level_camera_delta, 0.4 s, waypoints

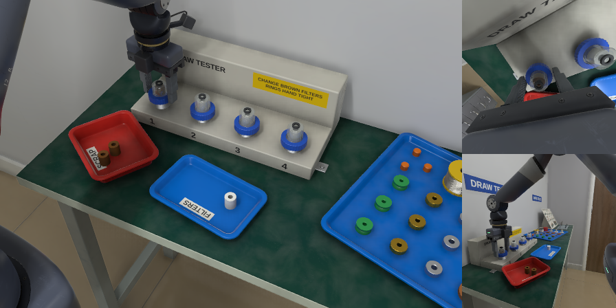R -150 654 834, 0 100 1, 83 0 -55, 56. Base. Camera 722, 0 71 70, 100 0 0

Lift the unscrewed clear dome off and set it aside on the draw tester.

R501485499500500500500 B500500500
